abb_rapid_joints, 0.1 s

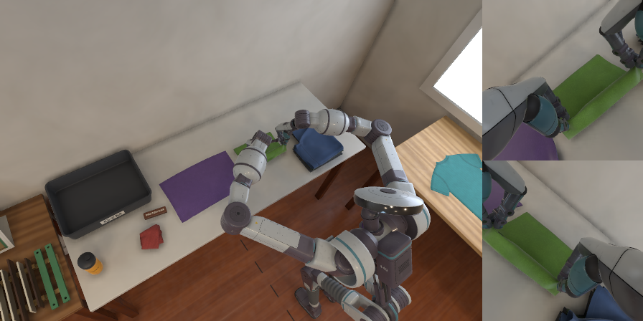R joints 126 37 -82 96 73 -84 51, 811 -83 94, -25 -3 -97, 96 13 -25, 0, tips 19 44 154, 26 63 155, 5 62 153. L joints 137 42 -98 97 80 -73 50, 814 133 94, -23 4 -97, -96 14 24, 0, tips 20 -43 154, 30 -61 154, 6 -59 153. Torso joints 272. Base. Camera 115 837 1546, 41 -36 -84, -56 -83 8
T_ROB_R: MoveAbsJ [125.5,36.8,-81.6,96.2,72.7,-83.7,51.2], vmax, fine, tool0;
T_ROB_R: g_MoveTo 0.0;
T_ROB_R: Set_thumb [18.8,44.4,153.8];
T_ROB_R: Set_index [25.9,62.6,154.5];
T_ROB_R: Set_middle [5.3,62.1,152.8];
T_ROB_L: MoveAbsJ [137.1,41.6,-97.7,97.5,79.9,-73.2,49.9], vmax, fine, tool0;
T_ROB_L: g_MoveTo 0.0;
T_ROB_L: Set_thumb [20.5,-43.4,154.0];
T_ROB_L: Set_index [30.0,-61.3,154.3];
T_ROB_L: Set_middle [6.2,-59.2,153.1];
Set_torso [272.4];
Set_base [0.0,0.0,0.0];

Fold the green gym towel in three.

T_ROB_R: MoveAbsJ [125.5,34.3,-81.4,90.1,74.3,-84.1,47.5], vmax, fine, tool0;
T_ROB_R: Set_thumb [24.8,74.6,142.1];
T_ROB_R: Set_index [28.9,42.9,146.6];
T_ROB_R: Set_middle [6.0,56.8,150.0];
T_ROB_L: MoveAbsJ [136.7,38.8,-97.6,91.3,82.7,-74.5,45.8], vmax, fine, tool0;
T_ROB_L: Set_thumb [24.3,-72.8,143.0];
T_ROB_L: Set_index [29.0,-43.6,147.4];
T_ROB_L: Set_middle [6.6,-54.2,150.5];
Set_torso [273.6];
Set_base [0.0,0.1,0.0];
